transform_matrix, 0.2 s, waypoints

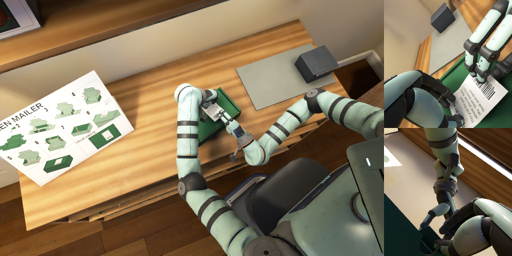R 470 -2 908, 92 -2 -39, 39 4 92, 9, tips 13 27 104, 17 49 104, 3 49 105. L 539 -7 897, 0 2 -100, -7 100 2, 22, tips 13 -22 104, 18 -57 105, 3 -57 105. Base. Camera 235 289 1826, 27 -18 -94, -62 -78 -3
right matrix: 0.005 0.387 0.922 0.470 0.999 0.043 -0.023 -0.002 -0.048 0.921 -0.387 0.908; gripper: 0.009; thumb: 0.013 0.027 0.104; index: 0.017 0.049 0.104; middle: 0.003 0.049 0.105
left matrix: -0.997 -0.074 0.003 0.539 -0.074 0.997 0.020 -0.007 -0.004 0.020 -1.000 0.897; gripper: 0.022; thumb: 0.013 -0.022 0.104; index: 0.018 -0.057 0.105; middle: 0.003 -0.057 0.105
base: 0.000 0.000 0.000

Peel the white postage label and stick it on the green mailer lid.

right matrix: 0.004 0.388 0.922 0.457 0.999 0.043 -0.022 -0.002 -0.048 0.921 -0.388 0.908; gripper: 0.007; thumb: 0.013 0.029 0.104; index: 0.017 0.049 0.105
left matrix: -0.997 -0.076 0.000 0.540 -0.076 0.996 0.037 -0.005 -0.002 0.037 -0.999 0.888; gripper: 0.026; index: 0.018 -0.061 0.106; middle: 0.003 -0.063 0.107
